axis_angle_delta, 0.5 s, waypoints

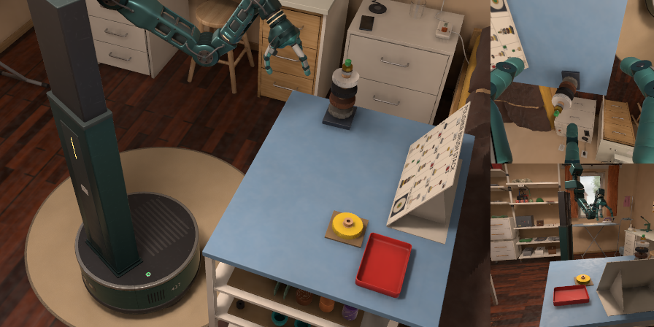R 423 -434 422, 24 -17 -96, 11 98 -15, 131, tips 0 -74 152, 64 37 153, -64 37 153. Base. Camera -766 -1498 1545, 48 52 -70, 74 -67 1

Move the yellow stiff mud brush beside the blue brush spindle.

position: 0.1 -0.2 -0.1; rotation: 0.46 0.89 0.04 0.1; gripper: 13.1; thumb: 0.0 0.0 0.0; index: 0.0 0.1 0.0; middle: 0.0 0.1 -0.1
base: 7.7 -0.8 -11.9
